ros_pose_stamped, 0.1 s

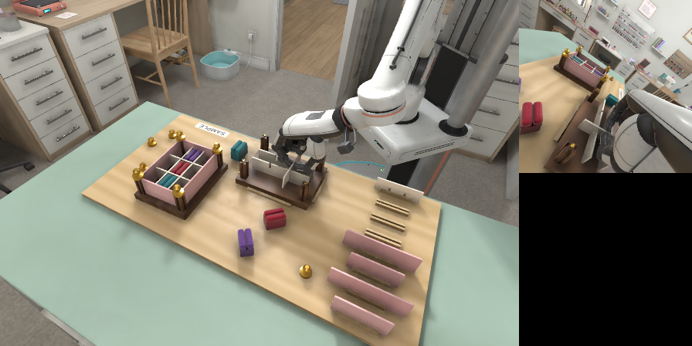R 557 204 60, 9 -7 -99, 60 -79 11, 0, tips 24 56 154, 26 76 156, 9 64 89, -14 61 79, -31 59 76. Camera 853 740 632, -25 -67 -70, -94 35 1
pose: {position: {x: 0.5572, y: 0.2035, z: 0.0602}, orientation: {x: 0.945, y: 0.321, z: 0.029, w: 0.049}}
gripper: {position: 0.0000}
thumb: {thumb_x: 0.0244, thumb_y: 0.0561, thumb_z: 0.1540}
index: {index_x: 0.0263, index_y: 0.0763, index_z: 0.1564}
middle: {middle_x: 0.0093, middle_y: 0.0641, middle_z: 0.0886}
ring: {ring_x: -0.0140, ring_y: 0.0611, ring_z: 0.0793}
little: {little_x: -0.0307, little_y: 0.0590, little_z: 0.0756}

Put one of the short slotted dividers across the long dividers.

pose: {position: {x: 0.5570, y: 0.2032, z: 0.0547}, orientation: {x: 0.946, y: 0.321, z: 0.022, w: 0.035}}
gripper: {position: 0.0004}
thumb: {thumb_x: 0.0255, thumb_y: 0.0624, thumb_z: 0.1508}
index: {index_x: 0.0276, index_y: 0.0704, index_z: 0.1531}
middle: {middle_x: 0.0093, middle_y: 0.0642, middle_z: 0.0887}
ring: {ring_x: -0.0142, ring_y: 0.0613, ring_z: 0.0786}
little: {little_x: -0.0299, little_y: 0.0590, little_z: 0.0756}
